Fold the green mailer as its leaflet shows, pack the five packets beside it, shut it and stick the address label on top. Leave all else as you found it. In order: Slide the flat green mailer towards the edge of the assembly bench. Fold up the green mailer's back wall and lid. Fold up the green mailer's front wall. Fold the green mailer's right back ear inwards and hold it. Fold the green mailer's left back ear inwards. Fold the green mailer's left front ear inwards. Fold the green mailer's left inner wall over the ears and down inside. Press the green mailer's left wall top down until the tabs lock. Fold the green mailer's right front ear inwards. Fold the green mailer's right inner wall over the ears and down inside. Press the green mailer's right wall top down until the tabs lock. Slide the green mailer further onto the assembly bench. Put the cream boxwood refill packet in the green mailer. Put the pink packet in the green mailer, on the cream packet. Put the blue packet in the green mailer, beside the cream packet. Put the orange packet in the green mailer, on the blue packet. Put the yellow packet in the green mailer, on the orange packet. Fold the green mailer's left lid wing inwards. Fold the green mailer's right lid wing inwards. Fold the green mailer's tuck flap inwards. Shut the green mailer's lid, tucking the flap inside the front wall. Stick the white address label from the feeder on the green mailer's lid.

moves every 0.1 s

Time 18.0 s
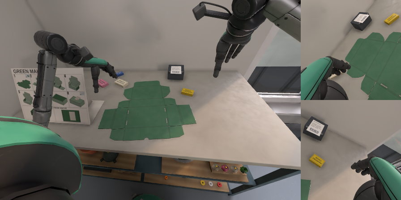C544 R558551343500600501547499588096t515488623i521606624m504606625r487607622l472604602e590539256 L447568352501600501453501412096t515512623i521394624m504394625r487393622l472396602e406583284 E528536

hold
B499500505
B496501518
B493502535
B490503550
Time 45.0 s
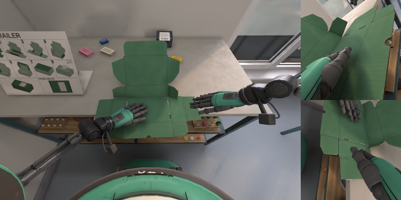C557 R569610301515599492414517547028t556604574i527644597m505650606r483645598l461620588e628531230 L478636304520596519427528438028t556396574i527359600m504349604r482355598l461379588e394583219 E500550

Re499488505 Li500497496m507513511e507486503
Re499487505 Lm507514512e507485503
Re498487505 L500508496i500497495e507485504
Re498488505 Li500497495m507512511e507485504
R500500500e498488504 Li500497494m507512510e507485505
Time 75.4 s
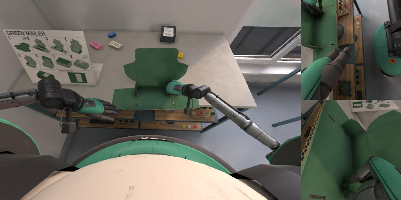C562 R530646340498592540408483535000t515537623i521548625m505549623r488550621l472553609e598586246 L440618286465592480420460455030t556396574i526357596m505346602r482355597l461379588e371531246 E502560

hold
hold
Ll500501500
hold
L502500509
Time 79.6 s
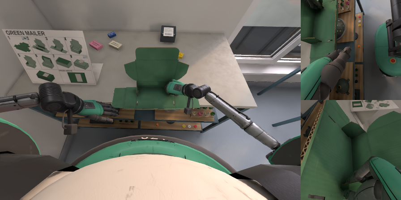C562 R530646340498592540408483536000t515538622i521548625m505549623r488550621l473552609e598586246 L438622285466591478422459452030t556396574i526356597m504346602r482355597l461380588e371531246 E502560

L501499503500500500500
hold
hold
L509515504
L517529506499501501500
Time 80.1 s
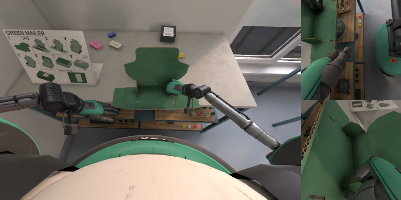C562 R530646340498592540408483536000t515538622i521548625m505549623r488550621l473552609e598586246 L439623286466591479422460452030t556396574i526356597m504346602r482355597l460379588e371535245 E502560

L524540506e518580491
L526540508499500502500
L523524515499495502500
L515504523499490502500
L506493529499495502500r500500501
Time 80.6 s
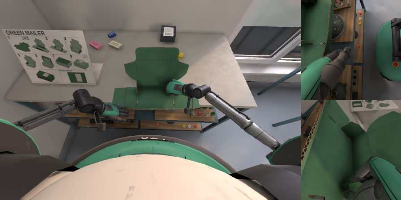C562 R530646340498592540408483536000t515538622i521548625m505549623r488550621l473552609e598586246 L450637291465590474427456448030t556396574i526356597m504346602r483356598l460379588e382567244 E502560

L501490530498504503500
L501490530497511504500r499500500
L503491530497514503500r499499499
L506491530498516503500
L508492530499518503500r499499498
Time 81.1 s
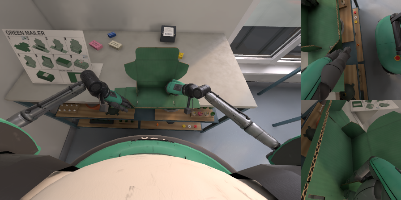C562 R530646340498592540408483536000t515538622i521548625m505549623r488550621l473552609e598586246 L450632305455587478422450463030t556396574i526356597m504347602r483355598l460379588e389574255 E502560

L510493529499519502500r499498497
L512493528498519502500
L517493526496520504500r500498497
L522493523494520506500
L525493520493521507500m499498498r500499498
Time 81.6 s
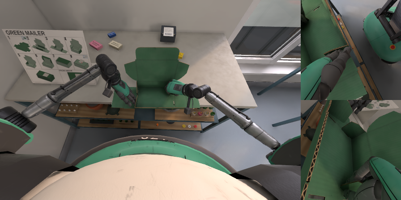C562 R530646340498592540408483536000t515538622i521548625m505549623r488550621l473552609e598586246 L456628317445583491417444492029t556396574i527357598m505348603r482356600l460379588e402578270 E502560

L527493518492522507500r500498497
L528495514492523508500i500499498
L527497511493523509500i501499498r500497497l500501500e534494529
L518499507496515506500i501498497m501500500e521493519
L506500506499505501500r500497496e505494508
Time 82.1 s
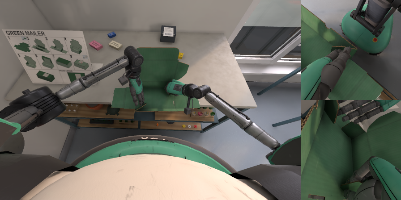C562 R530646340498592540408483536000t515538622i521548625m505549623r488550621l473552609e598586246 L469624324432573507432433531029t556396574i527358598m504347602r482356599l461381590e418577285 E502560

L492500512503495496500i500499499m501500500r500498497l499496495e488493500
L481498519506489491500r500499499
L470492513507484486500r500501500
L463488500506480483500
L459487488506478482500
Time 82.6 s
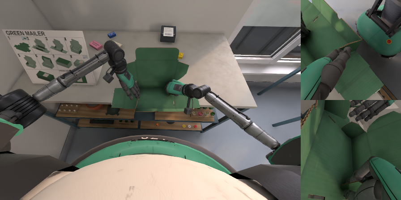C562 R530646340498592540408483536000t515538622i521548625m505549623r488550621l473552609e598586246 L459621327445584501417445510030t556396574i527357597m505347602r483356598l460380588e403573278 E502560

L461492479505476483500
L467504467504474486500
L473515458503473488500
L476521452502472490500
L477523451502472491500
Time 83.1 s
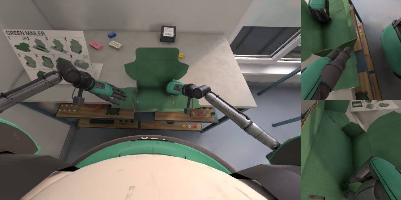C562 R530646340498592540408483536000t515538622i521548625m505549623r488550621l473552609e598586246 L443624308471595489412469464030t556396574i527357597m505347602r483356597l460379588e377556249 E502560

L481527454502473491500
L486532458502474492500
L498542466501477494500
L508549475500481496500
L511545484500485499500
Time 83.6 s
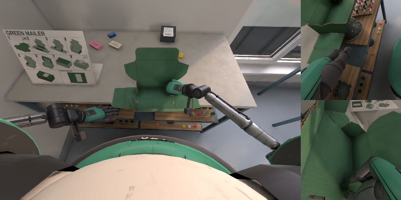C562 R530646340498592540408483536000t515538622i521548625m505549623r488550621l473552609e598586246 L439643287490598483432481429030t556396574i527357597m505347602r483356597l460379588e372539242 E502560

L508534490500489500500
L505519496500494500500l500498497
hold
hold
hold
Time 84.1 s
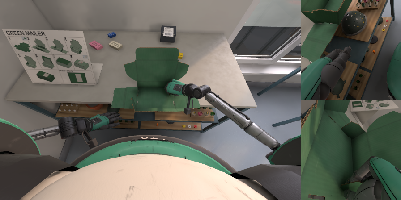C562 R530646340498592540408483536000t515538622i521548625m505549623r488550621l473552609e598586246 L441653284492598482440481422030t556396574i527357597m505347602r483356597l461380588e373549238 E502560

L505510511500499500500
L509519521501498499500
L513517529502498498500
L513507531503501497500
L505494527507508494500
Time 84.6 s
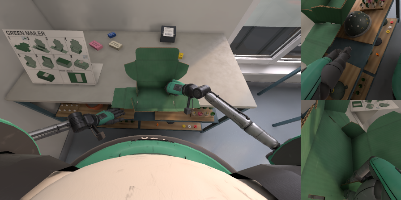C562 R530646340498592540408483536000t515538622i521548625m505549623r488550621l473552609e598586246 L446658293495599485441484421030t556396574i527357597m505347602r483356597l461379588e378561238 E502560

L495485521511515491500r500499499
L490485515509516492500r499499499
L491489513506513495500r499499500
L493493512504511496500
L493494511503511496500r499500500
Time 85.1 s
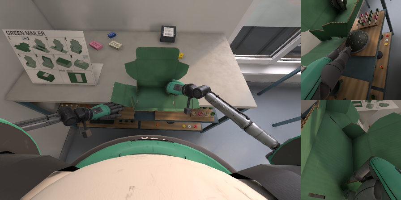C562 R530646340498592540408483536000t515538622i521549625m505549623r488550621l473552609e598586246 L443652300504600498422502437029t556396574i527357597m505348603r483355598l461379588e375551244 E502560

L492494512503512497500r499500500
L492494513504514497500m499498498
L494494514504515496500r500499499e501505498
L496493515503516496500m499498497e502510496
L500489518502518497500m499500500
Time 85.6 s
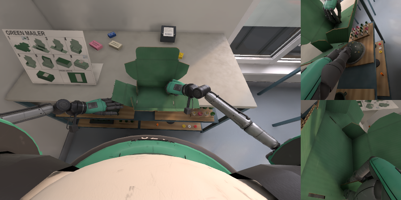C562 R530646340498592540408482536000t515538622i521549625m505549623r488550621l473552609e598586246 L439649306509600503409510459029t556396574i527357597m504348604r482355597l461379588e375550245 E502560

L505482524501519499500m499500499
L511478526499519502500m499497496
L517479525498516505500m499497496
L524481521498512506500m500495493
L530484517498507507500m500496494
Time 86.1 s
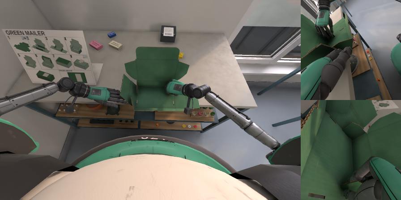C562 R530646340498592540408483536000t515538622i521549625m505549623r488550621l473552609e598586246 L445639317506600501401506489029t556396574i527357597m504349604r482355597l461379588e379557253 E502560

L520489508498499507500m500496495
L499495499498489504500
L478498491498481503500m499496496
L467499486498475503500
L468496489497472502500
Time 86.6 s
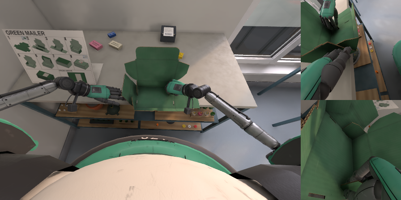C562 R530646340498592540408483536000t515538622i521549625m505549623r488550621l473552609e598586246 L442635314497600497406496467031t556396574i527357597m504345599r482355597l461379588e375550250 E502560

L475494496496471501500m500499500
L484492503496471499500m501502503
L491492508496471497500
L495491512496471496500l500501500
L497491514496471495500m500501501
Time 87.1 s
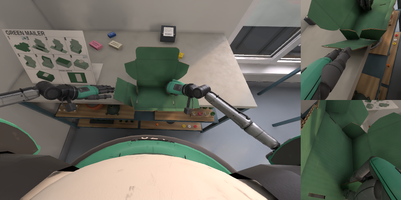C562 R530646340498592540408482536000t515538622i521549625m505549623r488550621l473552609e598586246 L433631314504599490435495424030t556396574i527357597m505346601r482355597l461379588e372537246 E502560

L499491513496475496500
L499493511497481497500l499496495
L500496508498488498500
L501499505499494499500
hold
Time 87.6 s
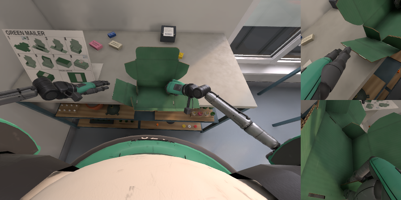C562 R530646340498592540408482536000t515538622i521549625m505549623r488550621l473552609e598586246 L433628318513598488460494409030t556396574i527357597m504347602r482355597l461380589e372535246 E502560

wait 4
L500501502
hold
L501501502
hold
hold
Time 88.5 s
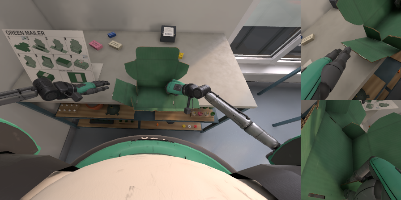C562 R530646340498592540408482536000t515538622i521549625m505549623r488550621l473552609e598586246 L433628318513599488460494409030t556396574i527357597m504347602r482355597l461379588e372535246 E502560

Ll500501500
Lt512509505i499505506m500503503r500501501
Lt523535522i497513513m500512511r501507507l501500500
Lt513565540i495528523m500525518r503515513l503502502
Lt477587545i496529520m500536519r504524518l507507507
Lt445584531m500529512r504524515l509512510
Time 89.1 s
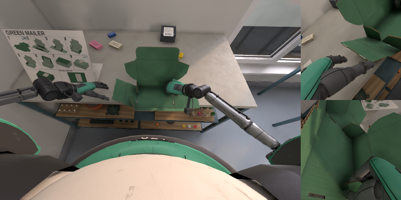C562 R530646340498592540408483536000t515538622i521549625m505549623r488550621l473552609e598586246 L433628318513599488460494409064t572455612i522381618m504371620r485369610l465385594e372535246 E502560

Li499513506m500519506r502517509l507509507
Lt467528500m500511502r501515506l504507505
Lt487512497
Lt492505498l501501501
hold
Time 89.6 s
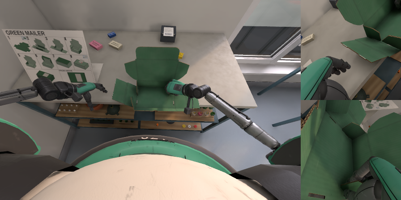C562 R530646340498592540408482536000t515538622i521549625m505549623r488550621l473552609e598586246 L433628318513599488460494409096t518511623i521394624m505393626r487393621l471396602e372535246 E502560

hold
hold
hold
hold
Le500504497
hold
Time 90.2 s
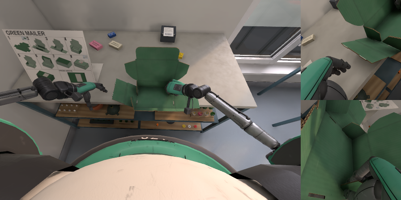C562 R530646340498592540408483536000t515538622i521549625m505549623r488550621l473552609e598586246 L433628318513599488460495409096t515512623i521394624m505393626r487393622l472396602e372536245 E502560

hold
Le500508495
L501501503e500510492
Le501515489
L501500503e503520486
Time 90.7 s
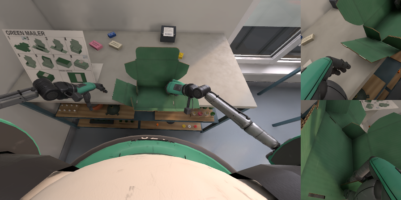C562 R530646340498592540408483536000t515538622i521549625m505549623r488550621l473552609e598586246 L433628318513599488460494409096t515512623i521394624m505393626r487393622l472396602e372540242 E502560

Le505528481
Le508534478
Le512539476
Le517541477
Le521541478
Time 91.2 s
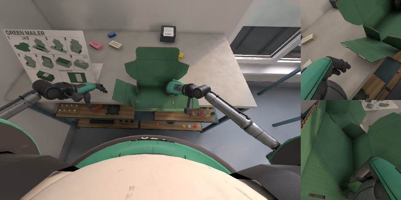C562 R530646340498592540408483536000t515538622i521549625m505549623r488550621l473552609e598586246 L433628318513599489460495408096t515512623i521394624m505393626r487393622l472396602e377558231 E502560

L501502502499501500500e524540481
Le527540483
Le524532488
hold
hold
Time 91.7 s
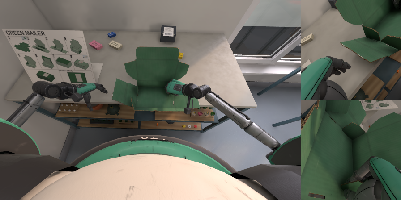C562 R530646340498592540408482536000t515538622i521549625m505549623r488550621l473552609e598586246 L433628318513598488459494409096t515512623i521394624m505393626r487393622l472396602e388574223 E502560

hold
hold
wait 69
L514506496502492498500t500493502i500508502m499505500r500505500l500503502
L527510491505484495500t500494502i500507502
L535510489508481494500i500505501r500505500l500503502
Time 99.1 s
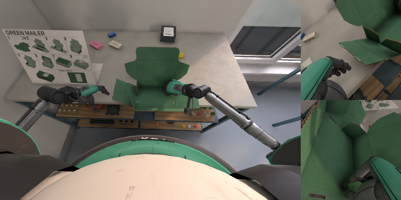C562 R530646340498592540408483536000t515538622i521549625m505549623r488550621l473552608e598586246 L438630315517598493470499405095t515508624i521400625m504397626r487397622l472398603e393578218 E502560

L537508491509481495500t500497501m500499500r500503500l500502501
L538506494510481496500t500492501i500503500m501500500
L536504496511483496500t499500500i499500500
L523501499507489498500t500495501i500503501m500503500e529506481
Lt500504499i500498500e488494502
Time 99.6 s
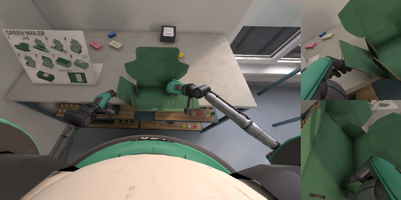C562 R530646340498592540408482536000t515538622i521549625m505549623r488550621l473552609e597586246 L455631312524596516500516401089t515504625i521402626m504398625r487400622l472400604e416587201 E502560

Le465488514
L499502504e462485518
L500502503500500500500e463484519
Le465483521
Le468483522
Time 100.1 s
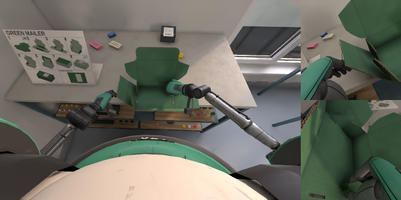C562 R530646340498592540408482536000t515538622i521549625m505549623r488550621l473552609e598586246 L455632312524596517501517401091t515506625i521400626m504400626r487400622l472400604e398579210 E502560

L500500503e470481524
L500500503e473480526
L507501502502497500500t500502500i500499500m500499500r500498500l500499500e490494513
L522503500507491500500e525522487
L535503499511487500500i500499500e556540467
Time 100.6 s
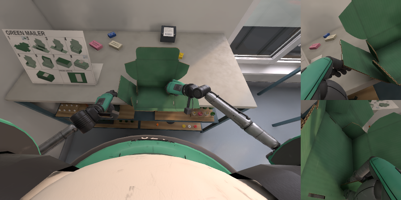C562 R530646340498592540408483536000t515538622i521549625m505549623r488550621l473552608e598586246 L459632312523595522506521403093t515508624i521399626m504399626r487399622l472399604e393577215 E502560

L541502498512486501500e570539463
L541502499512487503500e572530470
L541503501510488505500e567522480
L534501506505492505500t500496500i500505500m500504500r500505500l500503501e552517494
L519498515500497503500e528513508
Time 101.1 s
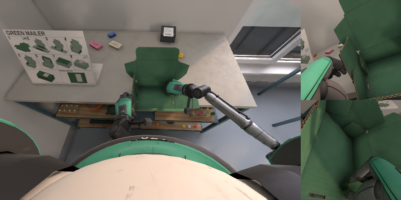C562 R530646340498592540408482536000t515538622i521549625m505549623r488550621l473552608e598586246 L478632312511590543525539412092t515507625i520400626m504400626r487399622l472401605e425592203 E502560

L506498521496500502500t500496500m500504500e511512517
L501498524495501501500t500497500m500501500r500502500e504511522
L503497523496503502500t500484502i501507501m500504500r500505500l499500500
L507495519497507503500t501465500i501516502m500509500
L512496513497512505500t503450494i501524501m500513500
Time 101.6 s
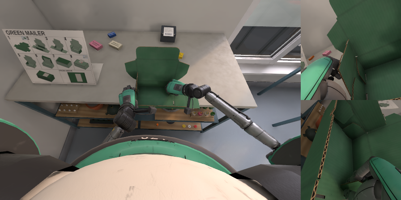C562 R530646340498592540408482536000t515538622i521549625m505549623r488550621l473552608e598586246 L480630321509592537521535409070t515493626i518410626m504407626r487407622l473408608e429597213 E502560

L518498507498517507500i502520500m500510499l500498499
L523502504496519509500t504466490i503523498m500510499r500504500l500501500
L523509503493518510500t505473488i503528494m500518497r500509500l500506501
L514514502491519509500t504485492i501518496m500514498l499503500
R500522495 L502511501492524505500t504506501i501500500m500500501r500501500l499497499e463491528
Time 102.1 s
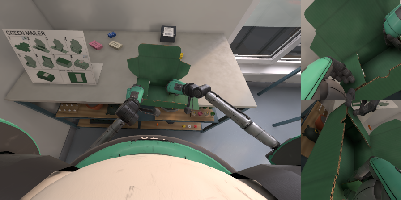C562 R530646341498591540408482536000t515538622i521550625m505549623r488549621l473551608e598586247 L488630322504596528488529405011t510459619i520435623m504429623r487415622l473416611e423598224 E502560

L493508501493529502500t505518505i501491502m500496502r500507500l500505500e446481532
L489507502493531502500t503530506i502482502m500488503r500502500l500501499
L488506502493531502500t500531503i501481500m500481502r500497500l499494498
L488505504494531503500t500524501i501482500m500477502r500489500l499487496
R500523495 L488505507494531503500t500501500i500502500m500491503r500504500l499499498
